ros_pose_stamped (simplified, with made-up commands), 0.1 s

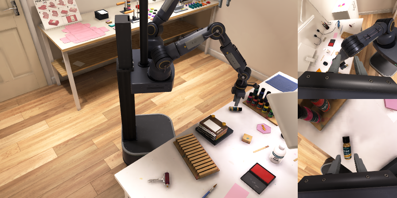R 549 -308 823, 0 0 -100, -19 -98 0, 36. L 421 -105 1388, -27 -67 -69, -66 65 -38, 36. Base. Camera -129 -1423 1826, 7 76 -64, 100 -9 0
right_pose: {position: {x: 0.5491, y: -0.3083, z: 0.8233}, orientation: {x: 0.995, y: -0.095, z: -0.001, w: 0.002}}
right_gripper: {position: 0.0362}
left_pose: {position: {x: 0.4208, y: -0.1046, z: 1.3880}, orientation: {x: 0.290, y: -0.874, z: 0.298, w: 0.252}}
left_gripper: {position: 0.0360}
base: {forward: 0.0000, left: 0.0000, turn_left: 0.000}

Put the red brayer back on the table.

right_pose: {position: {x: 0.5496, y: -0.3082, z: 0.8238}, orientation: {x: 0.996, y: -0.095, z: 0.000, w: 0.002}}
left_pose: {position: {x: 0.4207, y: -0.1047, z: 1.3881}, orientation: {x: 0.290, y: -0.874, z: 0.298, w: 0.252}}
